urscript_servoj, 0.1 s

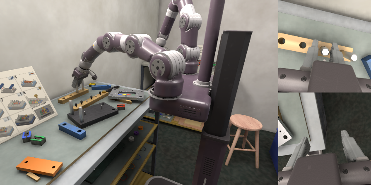R joints 42 5 18 125 32 23 -71, 337 -374 197, 29 1 -96, 1 -100 -1, 70. L joints -18 69 8 43 -21 31 36, 712 15 91, 52 2 -85, 4 -100 0, 28. Torso joints 767. Base. Camera -111 785 462, 40 -84 -36, -90 -44 3
servoj([0.7280, 0.0842, 0.3086, 2.1867, 0.5591, 0.3966, -1.2331]) # right
rq_move(65) # right
servoj([-0.3212, 1.2058, 0.1375, 0.7561, -0.3638, 0.5477, 0.6293]) # left
rq_move(179) # left
set_torso([0.767])
set_base([0.000, 0.000, 0.0000])

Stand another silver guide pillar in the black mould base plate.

servoj([0.7269, 0.0855, 0.3082, 2.1859, 0.5581, 0.3963, -1.2310]) # right
servoj([-0.3205, 1.2144, 0.1313, 0.7477, -0.3593, 0.5551, 0.6232]) # left
rq_move(233) # left
